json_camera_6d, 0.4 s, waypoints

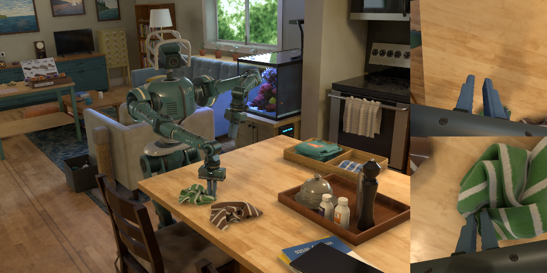R 30 250 1771, 0 96 27, -95 -9 30, 9. L 132 -6 1982, -14 95 26, 61 29 -73, 15. Base. Camera 843, -5 -94 -33
{"right": {"position": [0.030, 0.250, 1.771], "rotation": [-0.311, 0.259, -0.914, -0.950, -0.087, 0.299], "gripper": 0.009}, "left": {"position": [0.132, -0.006, 1.982], "rotation": [0.776, -0.056, 0.629, 0.615, 0.293, -0.733], "gripper": 0.015}, "base": [0.000, 0.000, 0.000]}

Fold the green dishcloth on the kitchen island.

{"right": {"position": [0.027, 0.250, 1.772], "rotation": [-0.315, 0.259, -0.913, -0.949, -0.086, 0.303], "gripper": 0.000}, "left": {"position": [0.132, -0.006, 1.982], "rotation": [0.776, -0.056, 0.629, 0.615, 0.293, -0.732], "gripper": 0.015}, "base": [0.000, 0.000, 0.000]}
